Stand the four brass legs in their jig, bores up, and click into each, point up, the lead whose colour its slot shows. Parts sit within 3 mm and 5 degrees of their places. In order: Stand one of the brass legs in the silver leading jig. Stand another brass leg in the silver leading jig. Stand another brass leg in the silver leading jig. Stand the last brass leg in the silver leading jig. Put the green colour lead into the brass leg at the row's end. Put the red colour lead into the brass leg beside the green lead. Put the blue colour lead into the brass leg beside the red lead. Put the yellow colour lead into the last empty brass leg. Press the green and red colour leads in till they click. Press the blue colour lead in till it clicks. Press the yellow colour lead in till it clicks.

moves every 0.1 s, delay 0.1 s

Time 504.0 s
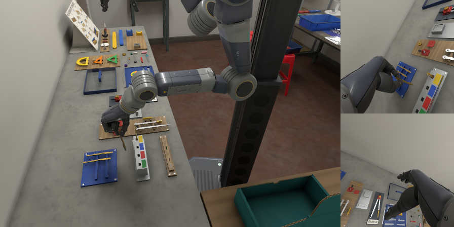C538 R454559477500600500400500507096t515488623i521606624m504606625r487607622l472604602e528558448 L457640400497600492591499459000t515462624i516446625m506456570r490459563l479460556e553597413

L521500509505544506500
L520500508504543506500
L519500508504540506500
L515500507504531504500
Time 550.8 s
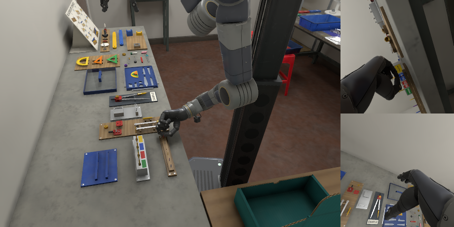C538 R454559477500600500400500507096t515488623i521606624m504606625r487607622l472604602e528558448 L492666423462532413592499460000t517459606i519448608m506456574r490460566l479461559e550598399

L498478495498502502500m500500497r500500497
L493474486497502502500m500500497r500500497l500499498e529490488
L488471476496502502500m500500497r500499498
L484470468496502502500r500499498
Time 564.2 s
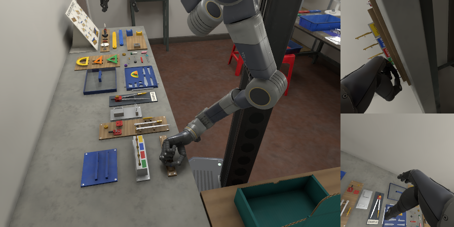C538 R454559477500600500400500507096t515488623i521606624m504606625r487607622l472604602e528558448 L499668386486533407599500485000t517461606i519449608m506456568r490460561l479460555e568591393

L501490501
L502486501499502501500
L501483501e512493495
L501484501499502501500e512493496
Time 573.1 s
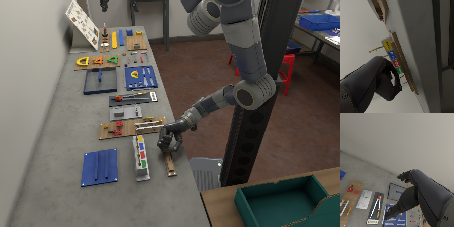C538 R454559477500600500400500507096t515488623i521606624m504606625r487607622l472604602e528558448 L496665401485532407599500484000t518461606i519449608m507456570r490460562l479461556e561594396

L492475509497505501500r499499499
L483471517496508502500e504497498
L475469524495510502500
L470469529495511502500
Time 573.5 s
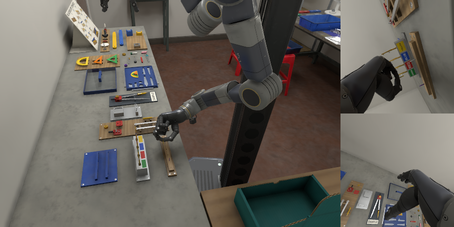C538 R454559477500600500400500507096t515488623i521606624m504606625r487607622l472604602e528558448 L491654406476528407597501475000t518461606i519449608m507456568r490459561l479460555e565593394

L467472529495512502500
L467475524495511502500
L469483514495510502500
L471492503496508502500
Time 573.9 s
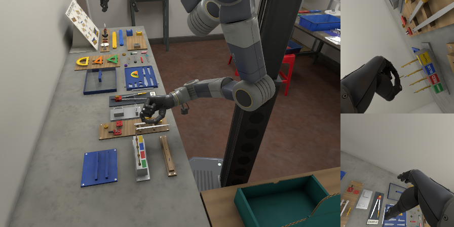C538 R454559477500600500400500507096t515488623i521606624m504606625r487607622l472604602e528558448 L475642417460520411591501459000t518461606i519449608m507456568r490459561l478460555e560594395

L477498496498506501500
L484501494499504500500
L492501496499503500500
hold
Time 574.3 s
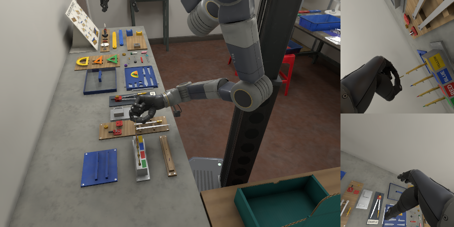C538 R454559477500600500400500507096t515488623i521606624m504606625r487607622l472604602e528558448 L466641415453517413588500452000t518461606i519449608m507456568r490459561l478460555e559595395

hold
L501500501
hold
L501500501
L501502501501500500500
L501503502
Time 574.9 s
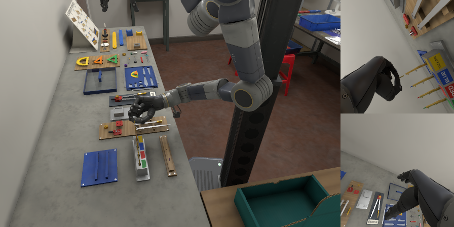C538 R454559477500600500400500507096t515488623i521606624m504606625r487607622l472604602e528558448 L465641415452517414587500451000t518461606i519449608m507456568r490459561l478460555e559595395

L501502502501499499500
L501502501
L501502500
L502502500
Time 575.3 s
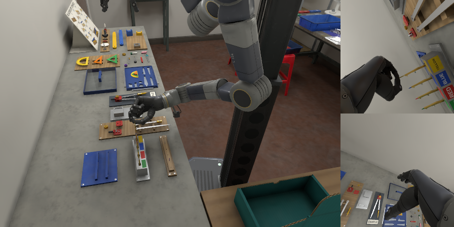C538 R454559477500600500400500507096t515488623i521606624m504606625r487607622l472604602e528558448 L465643416453518414588499452000t518461606i519449608m507456568r490459561l478460555e558595395

L501502500
L501501501
L501500501
hold
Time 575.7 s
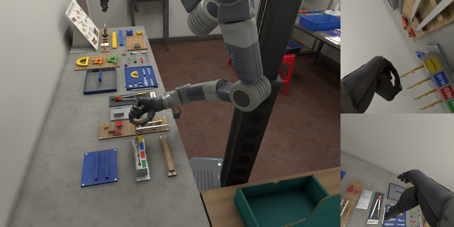C538 R454559477500600500400500507096t515488623i521606624m504606625r487607622l472604602e528558448 L466644415453518414588499452000t518461606i519449608m507456568r490459561l478460555e558595396

hold
L501501500t500499500i501503498
L501503500
L501503501
L501502501
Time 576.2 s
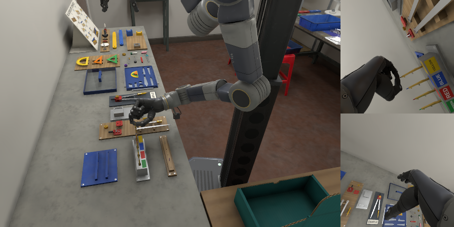C538 R454559477500600500400500507096t515488623i521606624m504606625r487607622l472604602e528558448 L466645415453518414588499452000t518461606i520449608m507456568r490459561l478460555e558595396

L501502501
hold
hold
hold
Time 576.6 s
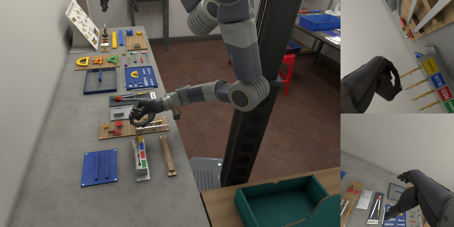C538 R454559477500600500400500507096t515488623i521606624m504606625r487607622l472604602e528558448 L466646415453518414588499452000t518461606i520449608m507456568r490459561l478460555e557595396

Lt500499500i500501499
Lt501500500i500499500
Lt500502500
Lt500503500i500497500
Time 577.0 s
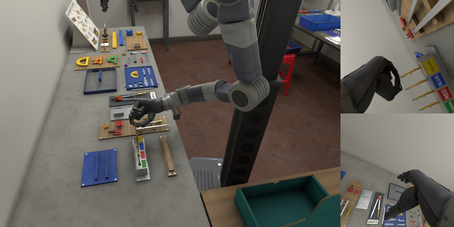C538 R454559477500600500400500507096t515488623i521606624m504606625r487607622l472604602e528558448 L466646415453518414588499452000t518461606i520449608m507456568r490459561l478460555e557595396

Lt499508500i499491500m500500502r500500501l500500501
Lt500505500i499491500m500500504r500500502l500500502
Li499493500m500500504r500501503
Li499497500m500500503r500501503l500500502
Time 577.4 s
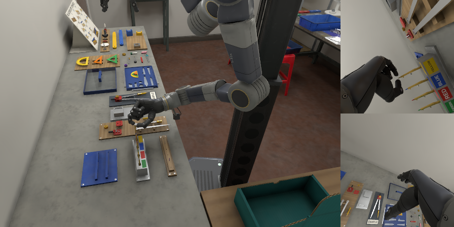C538 R454559477500600500400500507096t515488623i521606624m504606625r487607622l472604602e528558448 L466646415453518414588499452004t517467606i519440608m507456571r490459562l478460556e557595396

L502498502i499499500m500500502r500500502
L503496504r500500502l500500501
L504492506501500500500l501500501
L505487507502499500500
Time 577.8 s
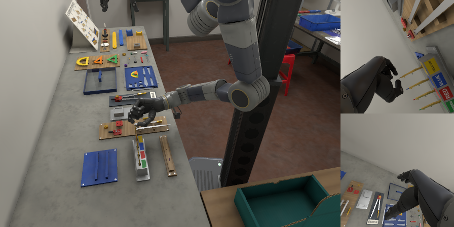C538 R454559477500600500400500507096t515488623i521606624m504606625r487607622l472604602e528558448 L466645416453519414588499452005t518467606i518438608m507457573r490460565l478460558e557595396

L505484501508495500500r500500501
L504485490517490500500l500501501
L502489480525485501500m499500501
L502493473531481501500
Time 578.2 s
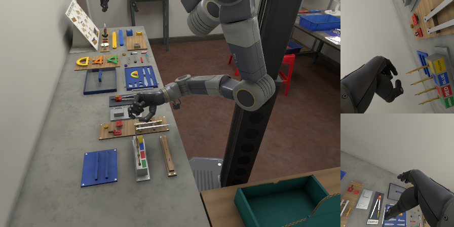C538 R454559477500600500400500507096t515488623i521606624m504606625r487607622l472604602e528558448 L468639414462535414592507462005t518468606i518438608m507457574r490460566l479460559e561594395

L502496469535478501500
L502498468536478501500
L502499467535478500500
L503499466535478500500
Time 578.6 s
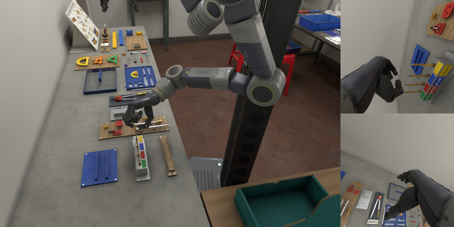C538 R454559477500600500400500507096t515488623i521606624m504606625r487607622l472604602e528558448 L469640402486575435598519501005t518468606i518438608m506457574r490460566l478461559e569591397

L503499467536478501500
L503500467536478501500
L503503471531481501500
L503507478524486501500
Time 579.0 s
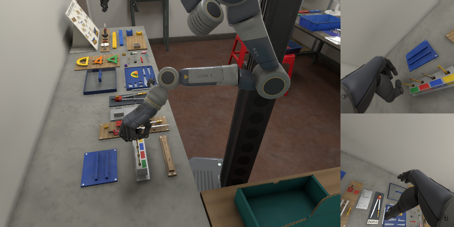C538 R454559477500600500400500507096t515488623i521606624m504606625r487607622l472604602e528558448 L471641388500598481591508541005t518468606i518438608m506457574r490460566l478461559e574589404

L502509487516491501500
L502509495
L502507500502499500500
L502503502
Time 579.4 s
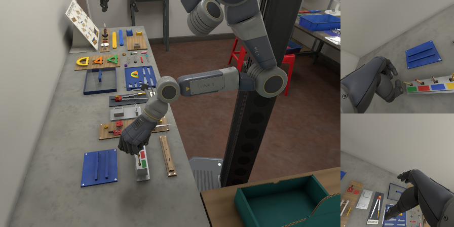C538 R454559477500600500400500507096t515488623i521606624m504606625r487607622l472604602e528558448 L471645383500600500586500551005t518468606i518438608m506457574r490460566l478461559e572590407

hold
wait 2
Lt500495500i501505500
hold
Li501505500
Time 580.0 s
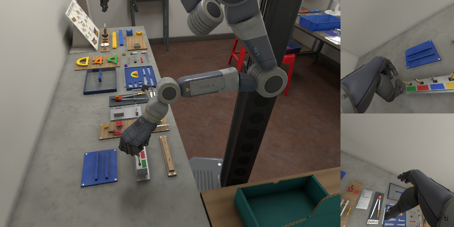C538 R454559477500600500400500507096t515488623i521606624m504606625r487607622l472604602e528558448 L471645384500600500586500551001t518465606i518441608m506457574r490460566l478461559e572590407

Li500505500
Li500505500
Lt500499500i500505500
Lt500498500
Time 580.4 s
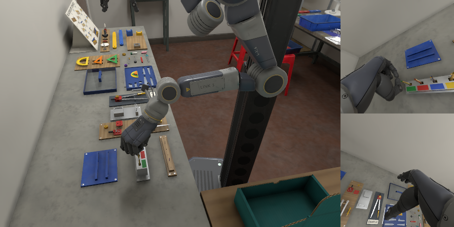C538 R454559477500600500400500507096t515488623i521606624m504606625r487607622l472604602e528558448 L471645384500600500586500551000t518462606i519446608m506457574r490460566l478461559e572590407

Lt500496500
L501501501t500496500
L501504501t500500499
L501506501t500498498i501504497m500500499r500500499l501500499
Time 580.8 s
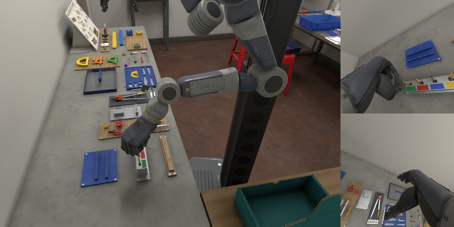C538 R454559477500600500400500507096t515488623i521606624m504606625r487607622l472604602e528558448 L471646384500600500586500551000t518460607i519448609m506457574r490460566l478461559e572590407

L501508501m500500497r500500497l501500498
L501507501t500496498i501505497l501500497
L501505500t501497499i501504498m500500497r500500497
L501501500m500500497r500500497l500500498
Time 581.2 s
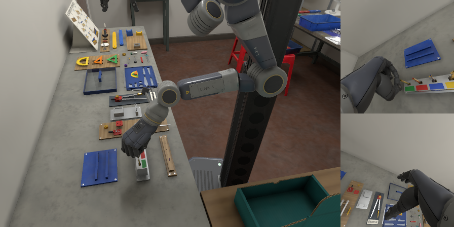C538 R454559477500600500400500507096t515488623i521606624m504606625r487607622l472604602e528558448 L471648384499600500586500551000t517460605i519449607m506457571r490460564l479461557e572590407

L501497500t501497500m500500497r500500497l500500498
L500494505t500499500i500502499m500500497r500500497l500499498
L499493512m500499498r500499498
L498495520r500498499
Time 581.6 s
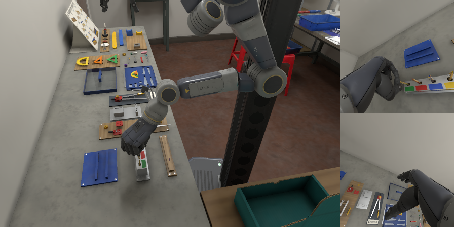C538 R454559477500600500400500507096t515488623i521606624m504606625r487607622l472604602e528558448 L471647385500600500586500551000t518460605i520449608m506457568r490460560l479460554e572590407

L497498526i500501499
L497502522m500500501
L498506511r500500501l500500501
L500507503
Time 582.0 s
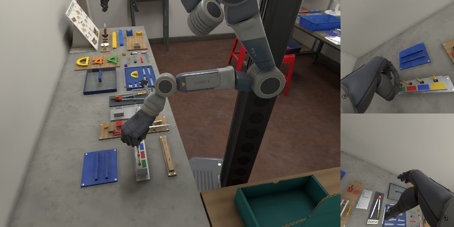C538 R454559477500600500400500507096t515488623i521606624m504606625r487607622l472604602e528558448 L470647394500600500586500551000t517460606i519449608m506456567r490459560l479460554e572591406

L501505501
Lt501498499i501503498r500500499l501500500
L502501500m500500498r500499498l501500498
L501497502l500499498
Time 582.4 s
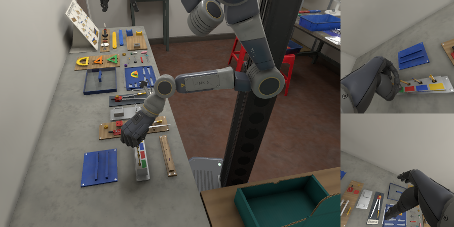C538 R454559477500600500400500507096t515488623i521606624m504606625r487607622l472604602e528558448 L469648394499600500586500551000t518459604i520448607m506456568r490459560l479460555e571591406

L500493505m500500497r500499498
L499492514t500500501i500501499m500500499r500500499
L497496525m500500501r500500501l501501501
L497500526m500500502
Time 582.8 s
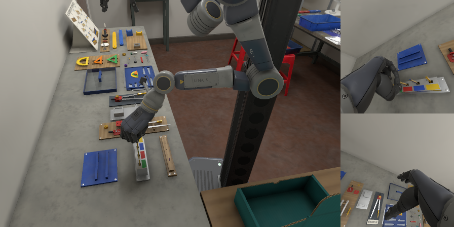C538 R454559477500600500400500507096t515488623i521606624m504606625r487607622l472604602e528558448 L469646398500600500586500551000t518460605i520449607m506456565r490458558l478459553e571591406

L498504517t500499499m500500502
L499506508r500500501l500500501
L500507502
L501505500m500500501
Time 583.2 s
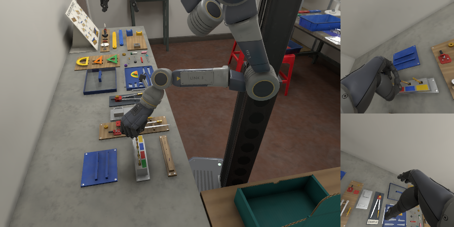C538 R454559477500600500400500507096t515488623i521606624m504606625r487607622l472604602e528558448 L467648404500600500586500551000t518460604i520448607m506456567r490458560l479460554e569592405

Lt500498500i500503499m501500500
L502499501m500500499r499500499l500500499
L502494502m500500498r499500498l500499498
L500492509t500500501i500501500m500500498
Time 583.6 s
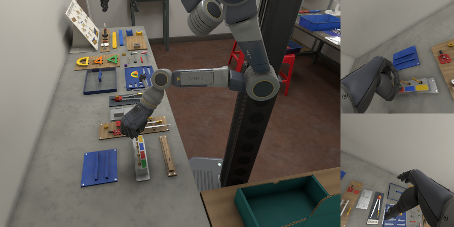C538 R454559477500600500400500507096t515488623i521606624m504606625r487607622l472604602e528558448 L467648405500600500586500551000t517460605i520449607m506456567r490458560l478460554e568592406

L497494520i500501499m500500499r500500499l501500500
L496498525m500500501r500500501
L497501521m500500502l501501501
L499504513r500500501
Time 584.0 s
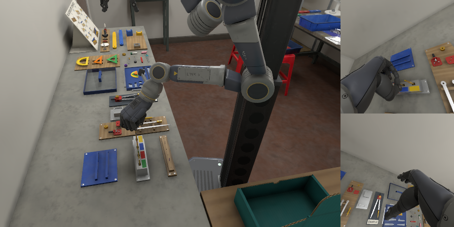C538 R454559477500600500400500507096t515488623i521606624m504606625r487607622l472604602e528558448 L466646412500600500586500551000t517460605i519449607m506456566r490458559l479459553e566593405

L500507506r500500501l500500501
L501507502l500500501
L502505501t501499500i501503499
L502502500t501498500m500500499r500500499l500500499
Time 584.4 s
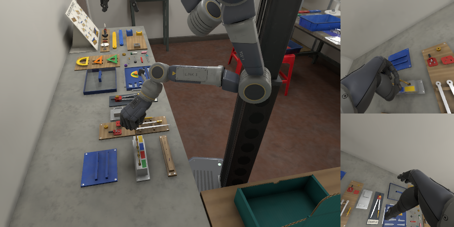C538 R454559477500600500400500507096t515488623i521606624m504606625r487607622l472604602e528558448 L465648415499600500586500551000t517460604i519448607m506456567r490458560l478460555e564594404

L502496500m500500498r500500498
L501492500i500503498r500499498l500499498
L501489501499500500500t500499500i500501499l501500499
L502488502497502499500t500500499m500500501r500500501l501500500
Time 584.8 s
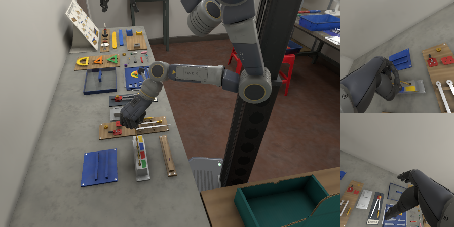C538 R454559477500600500400500507096t515488623i521606624m504606625r487607622l472604602e528558448 L465646415500600500586500551000t518460605i520449608m506456566r490458558l478459553e564594404

L503488503494505499500t500500499l501501501
L504490505490508499500t500499500m500500502
L505493506487511498500t500499500r500500501l500500501
L505495507486512498500l500500501
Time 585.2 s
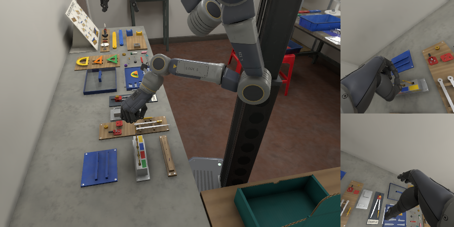C538 R454559477500600500400500507096t515488623i521606624m504606625r487607622l472604602e528558448 L466642416501599489590504543000t517461605i520449607m506456567r490458560l479460554e564594403

L505495507486512498500
L506495507486512498500
L506495507486512498500
L506496507486512498500
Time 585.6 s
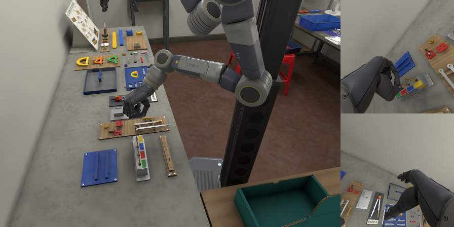C538 R454559477500600500400500507096t515488623i521606624m504606625r487607622l472604602e528558448 L468639418500595468597508525000t517461605i520449607m506456568r490458560l478460555e562594401

L506496507486513498500
L506496506486513498500i500502499
L506496506486512498500
L506496507486512498500
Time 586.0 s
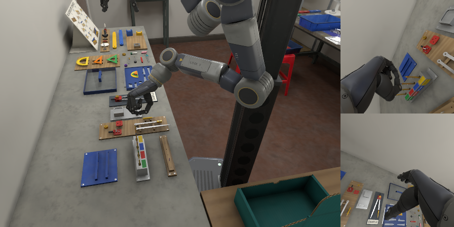C538 R454559477500600500400500507096t515488623i521606624m504606625r487607622l472604602e528558448 L470637419495586449600508504000t517461605i520449607m506456568r490458560l478460555e562594399

L507496507486512498500
L507496506486512498500
L506496506487511498500
L505497505489509498500
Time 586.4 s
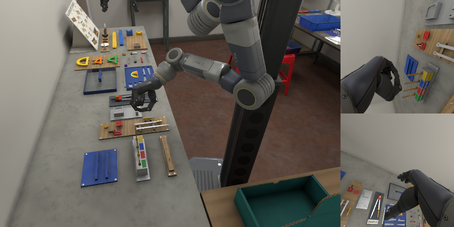C538 R454559477500600500400500507096t515488623i521606624m504606625r487607622l472604602e528558448 L472635421487574433599503485000t517461605i520449607m506456568r490458560l478460555e561594397

L504498503492507499500
L503499502496504500500t501498500
hold
hold
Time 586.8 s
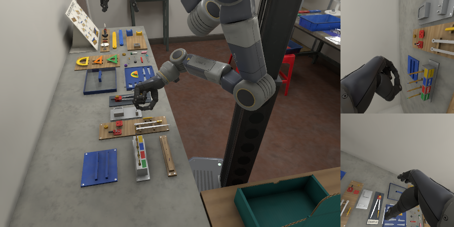C538 R454559477500600500400500507096t515488623i521606624m504606625r487607622l472604602e528558448 L473634422482567428597500476000t517460605i520449607m506456568r490458560l478460555e561594395

hold
L503496502t500502503i499499503m500500501r500501501
L507492504t502520516i496480516m500500503r500500502l500500502
L512487507t498541519i495455518m500500505r500500503l500500503
L516483509t500546512i497450509m500500505r500499503l500500503
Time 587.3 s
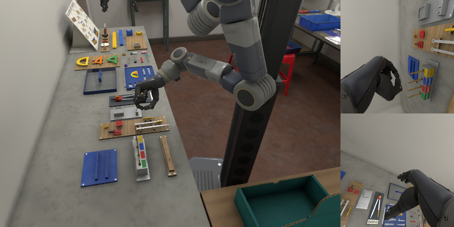C538 R454559477500600500400500507096t515488623i521606624m504606625r487607622l472604602e528558448 L475633423482567428597500476000t518465611i518444614m506456569r490459561l478460555e561594395

L518481510t498531502r500500502
L518482509t498515498m500500502r500500502l500500501
L514486507r500501501
L509491505r500501501l501500501
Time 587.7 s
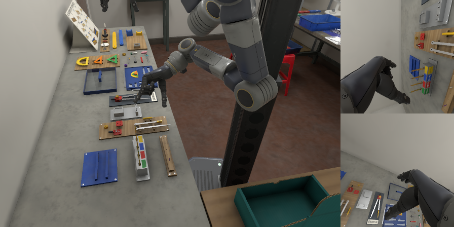C538 R454559477500600500400500507096t515488623i521606624m504606625r487607622l472604602e528558448 L482625427482567428597500476067t516510624i515399625m506456574r490458564l478460558e561594393

L504496503r500501501
Ll501501501
L501499501
hold
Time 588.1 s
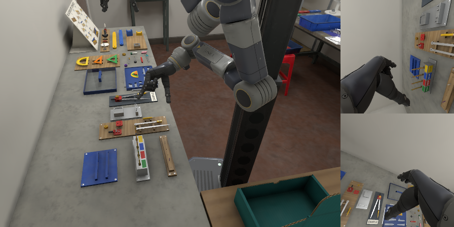C538 R454559477500600500400500507096t515488623i521606624m504606625r487607622l472604602e528558448 L484623428482567428597500476069t515512623i515399625m506456574r490460566l479460559e561594393

hold
hold
hold
hold
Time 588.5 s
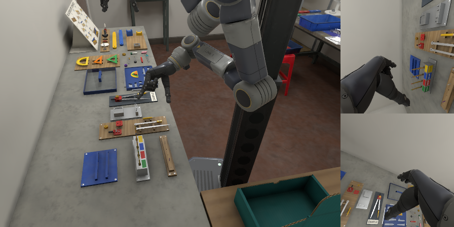C538 R454559477500600500400500507096t515488623i521606624m504606625r487607622l472604602e528558448 L484623428482567428597500476069t515512623i515399625m506456574r490460566l479461559e561594393

hold
hold
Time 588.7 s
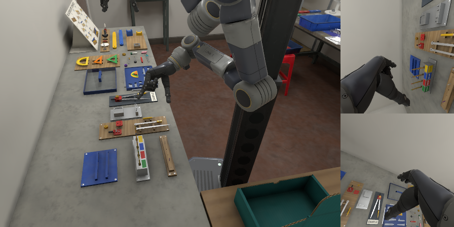C538 R454559477500600500400500507096t515488623i521606624m504606625r487607622l472604602e528558448 L484623428482567428597500476069t515512623i515399625m506456574r490460566l479461559e561594393

hold
hold
hold
hold
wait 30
done
